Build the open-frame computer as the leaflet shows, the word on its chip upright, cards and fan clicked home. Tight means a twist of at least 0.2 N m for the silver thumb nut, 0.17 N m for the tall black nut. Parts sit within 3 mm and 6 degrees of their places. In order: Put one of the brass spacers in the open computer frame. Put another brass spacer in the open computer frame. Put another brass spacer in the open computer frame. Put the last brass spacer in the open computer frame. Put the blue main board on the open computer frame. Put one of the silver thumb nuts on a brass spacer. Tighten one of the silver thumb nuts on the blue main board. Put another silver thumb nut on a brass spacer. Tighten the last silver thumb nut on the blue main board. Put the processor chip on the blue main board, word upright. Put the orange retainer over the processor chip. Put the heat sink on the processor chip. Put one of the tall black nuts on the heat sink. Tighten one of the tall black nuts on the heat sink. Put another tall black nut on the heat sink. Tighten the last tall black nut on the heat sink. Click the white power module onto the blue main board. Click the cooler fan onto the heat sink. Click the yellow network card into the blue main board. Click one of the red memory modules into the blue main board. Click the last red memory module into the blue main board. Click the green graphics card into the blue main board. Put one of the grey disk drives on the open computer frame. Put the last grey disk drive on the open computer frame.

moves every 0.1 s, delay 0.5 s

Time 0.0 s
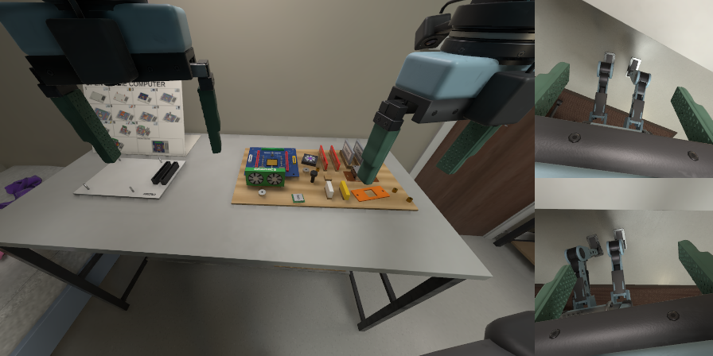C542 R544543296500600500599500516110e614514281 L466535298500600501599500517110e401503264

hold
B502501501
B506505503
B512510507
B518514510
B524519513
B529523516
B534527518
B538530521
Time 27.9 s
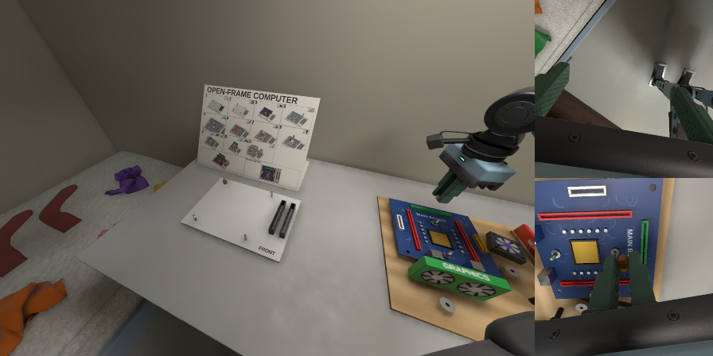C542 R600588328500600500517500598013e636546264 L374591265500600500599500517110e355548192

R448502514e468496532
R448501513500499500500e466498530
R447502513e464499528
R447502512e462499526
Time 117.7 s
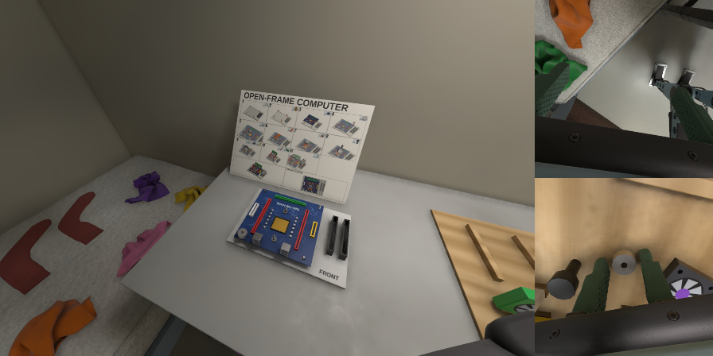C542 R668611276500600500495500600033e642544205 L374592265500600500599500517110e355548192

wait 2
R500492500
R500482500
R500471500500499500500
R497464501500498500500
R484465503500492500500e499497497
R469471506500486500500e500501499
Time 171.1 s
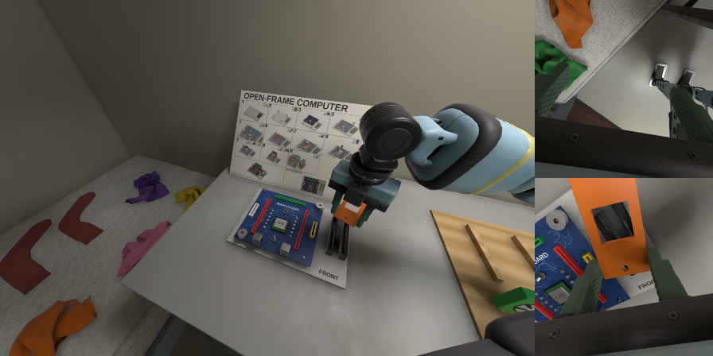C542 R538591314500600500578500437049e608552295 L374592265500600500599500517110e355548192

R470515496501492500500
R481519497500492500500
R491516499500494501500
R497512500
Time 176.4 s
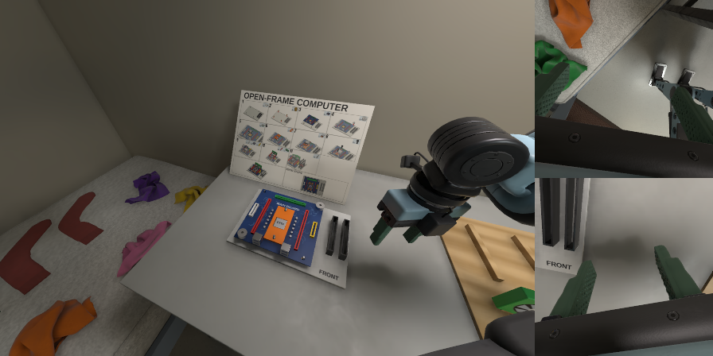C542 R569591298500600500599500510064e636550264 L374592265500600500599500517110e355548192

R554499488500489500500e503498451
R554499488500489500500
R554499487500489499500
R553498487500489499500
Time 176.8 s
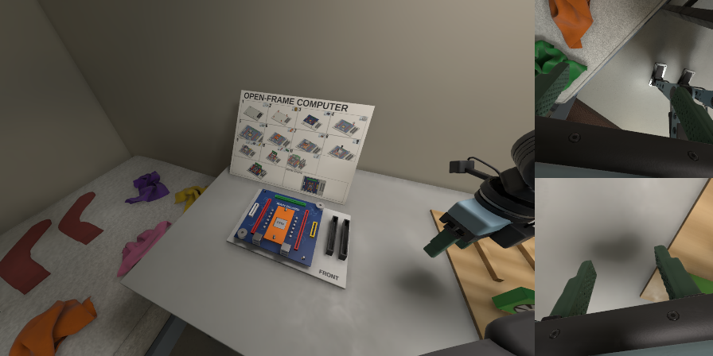C542 R592590293500600500596500526064e644545237 L374592265500600500599500517110e355548192

R554498487500489500500e495498470
R554498487500489500500e495500475
R553498486500488499500e496501480
R553498486500488499500e497502485
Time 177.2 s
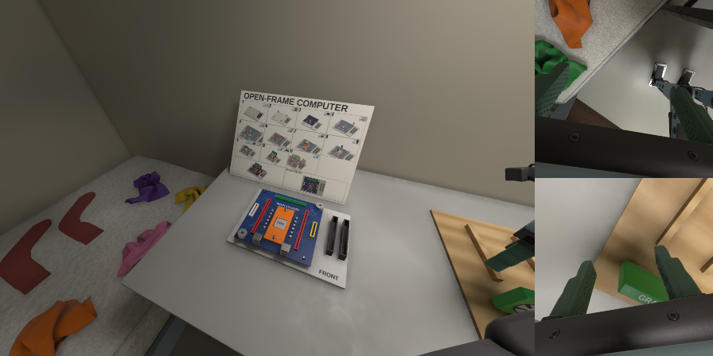C542 R616590287500600500591500542064e644544217 L374592265500600500599500517110e355548192

R553499485500489499500
R553499485500489499500
R552498485500489499500
R552498484500489500500e500501500
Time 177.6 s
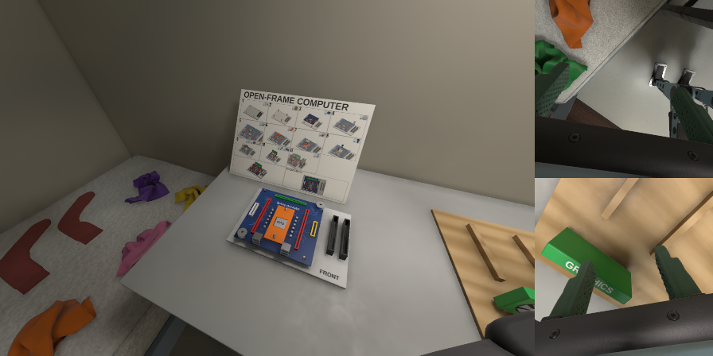C542 R639588281499600500583500556064e642543205 L374591265500600500599500517110e355548192

R552499484500489500500e501501504
R553499484500488499500e502501507
R552498483500488499500
R551499482500489499500
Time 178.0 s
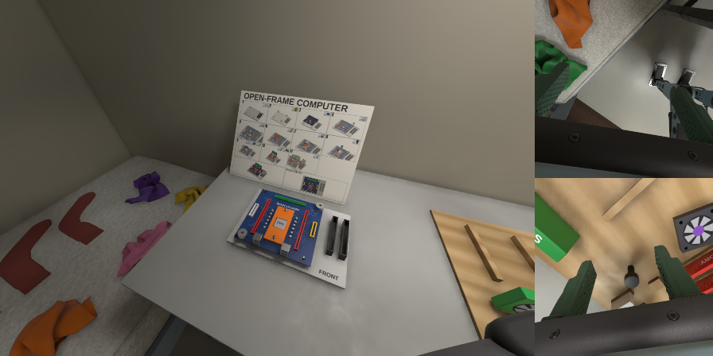C542 R662588274500600500572500569064e641543202 L374592265500600500599500517110e355548192

R550500481500489499500
R549501482500489499500
R544505483500489499500
R537511485500489499500
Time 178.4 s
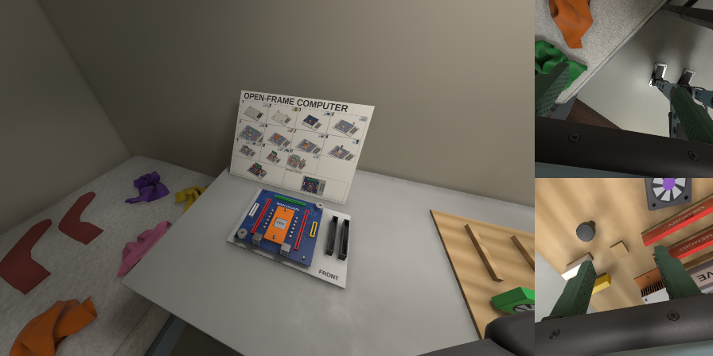C542 R685588266499600500559501581064e642543205 L374592265500600500599500517110e355548192

R524517490500490499500
R512520496500492499500
R505517500
R502512500
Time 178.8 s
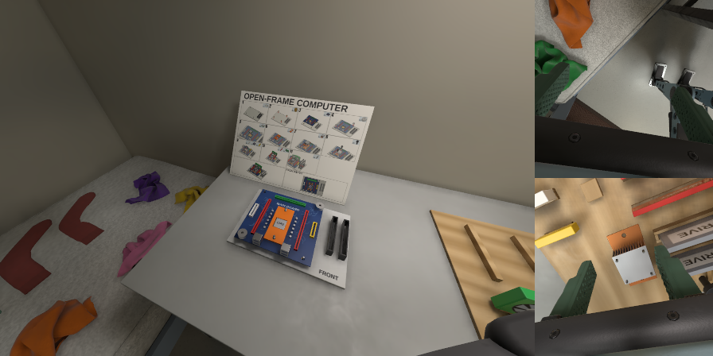C542 R706588257499600500546500589064e644543214 L374592265500600500599500517110e355548192

R500507501
R500503501
hold
R500501500
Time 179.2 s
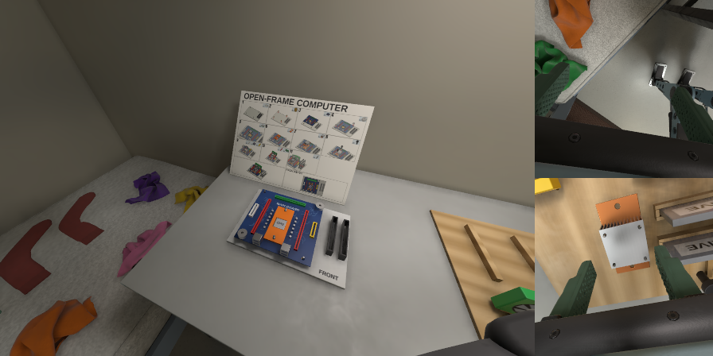C542 R713596254500600500535500594064e645545220 L374592265500600500599500517110e355548192

hold
hold
hold
R498507501
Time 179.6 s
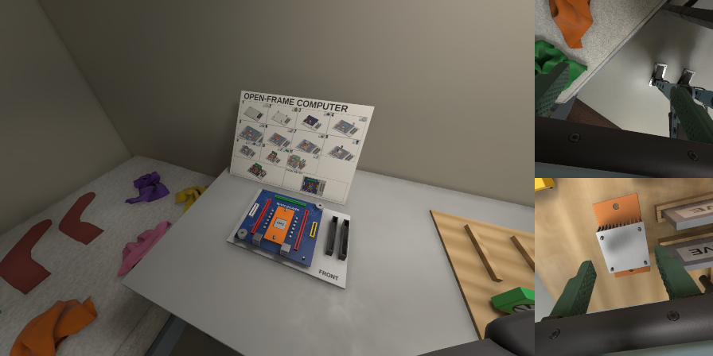C542 R713598254500600500535500594064e645545220 L374592265500600500599500517110e355548192

R496515502
R497520502
R499521501
R499516501
R500510500
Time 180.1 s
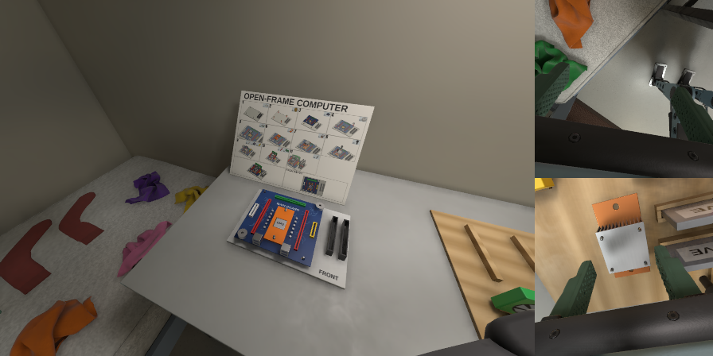C542 R713599254500600500535500594064e645546219 L374592265500600500599500517110e355548192

R500507500
R500505500
R500503500
hold
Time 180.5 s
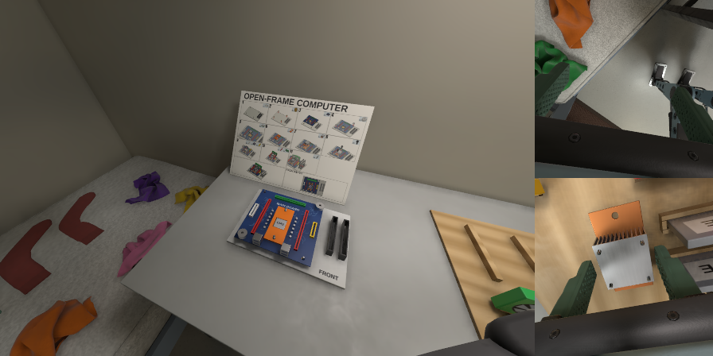C542 R712607255500600500535500593064e645548219 L374592265500600500599500517110e355548192

hold
R500500500500500500486
hold
hold
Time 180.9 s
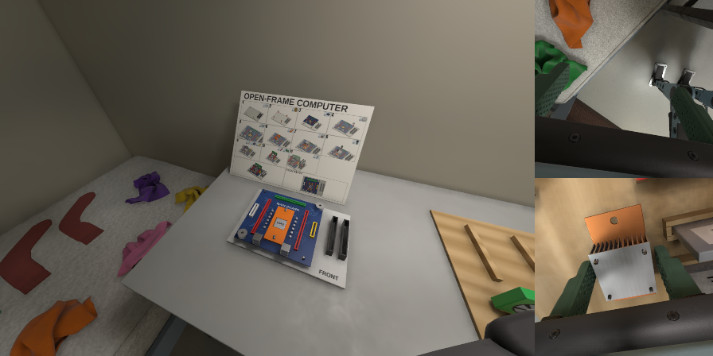C542 R712610255500600500535500594064e645549219 L374592265500600500599500517110e355548192

hold
hold
R500500500500500500494
hold
hold
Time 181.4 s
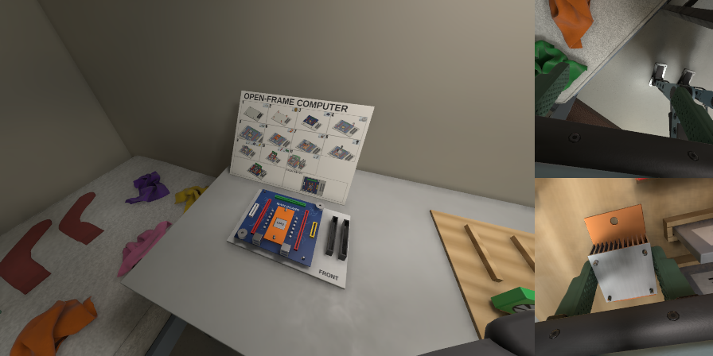C542 R712610255500600500535500594055e645549219 L374592265500600500599500517110e355548192

R500491500
R500482500
R500471500
R498462501
R494456503500497500500
R487456506500494500500e499491493
R474469512500493500500
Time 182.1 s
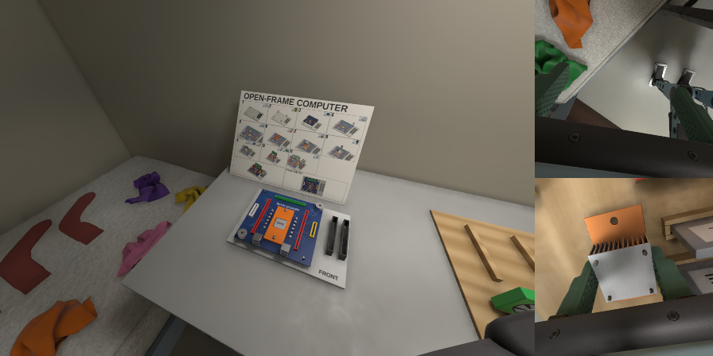C542 R712607255500600500535500594055e645548218 L374592265500600500599500517110e355548192

R461483518500492500500
R453493522500490501500
R450499524500489501500
R450502524500490501500
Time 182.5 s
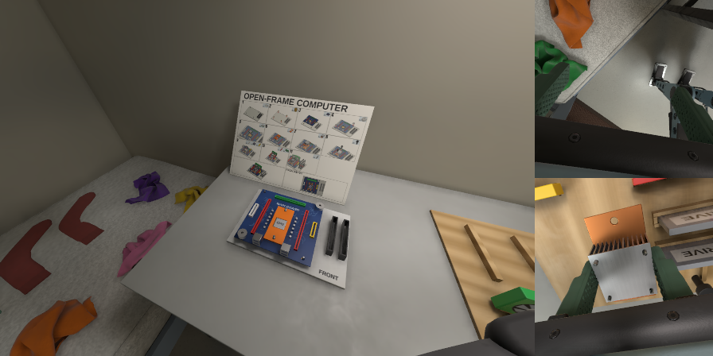C542 R709588256500600500531500595055e644543217 L374592265500600500599500517110e355548192

R450502523500490501500
R450502522500490501500e499504496
R449502523500490501500e500504500
R449502523500489501500e501502504
